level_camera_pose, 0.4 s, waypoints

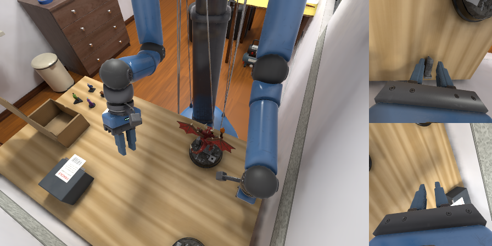R -197 495 250, -6 88 -48, -63 -40 -66, 24. L 181 654 171, 10 97 20, 45 -22 87, 32. Base. Camera 687, -3 83 56, 100 4 0
R451624313494588452437460434024 L545663293510597520545478587032 B500500500

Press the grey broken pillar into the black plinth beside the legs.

R451624312 L545667293510598519545479587032
